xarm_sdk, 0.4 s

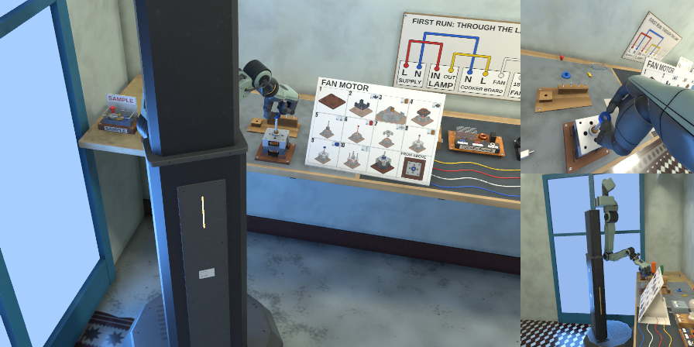R 252 -351 153, 17 2 -99, 34 -94 5, 9, tips 22 36 129, 24 73 131, 8 54 76, -13 52 68. Base. Camera -1432 219 1183, 78 -24 -58, -28 -96 1
arm.set_servo_cartesian([251.5, -351.5, 152.8, 177.4, -9.6, 20.5])
arm.set_gripper_position(65)
arm.move_thumb(22.1, 35.9, 128.9)
arm.move_index(23.7, 73.5, 131.0)
arm.move_middle(8.4, 54.0, 76.2)
arm.move_ring(-13.4, 51.7, 68.1)
base.move(0.0, 0.0, 0.0)

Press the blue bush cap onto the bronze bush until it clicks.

arm.set_servo_cartesian([250.6, -351.3, 145.7, 176.1, -8.7, 20.7])
arm.set_gripper_position(0)
arm.move_thumb(22.4, 42.9, 125.7)
arm.move_index(24.8, 65.8, 127.5)
arm.move_ring(-13.4, 51.8, 68.0)
